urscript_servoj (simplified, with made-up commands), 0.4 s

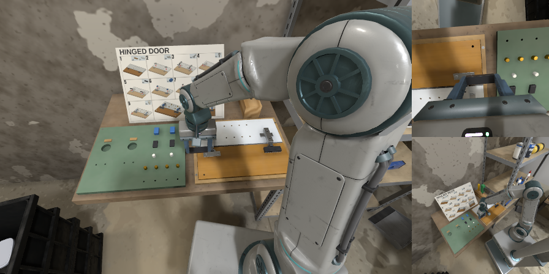R joints -15 13 25 121 -7 48 30, 375 247 61, 0 1 -100, -25 97 1, 63. Torso joints 444. Base. Camera -1 162 587, 63 10 -77, 16 -99 0
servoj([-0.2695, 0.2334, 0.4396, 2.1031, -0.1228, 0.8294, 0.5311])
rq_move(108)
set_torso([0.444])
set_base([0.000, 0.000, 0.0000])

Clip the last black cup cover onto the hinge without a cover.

servoj([-0.1885, 0.2439, 0.3938, 2.1493, -0.1279, 0.7717, 0.4292])
rq_move(131)
set_base([0.000, 0.000, -0.0001])
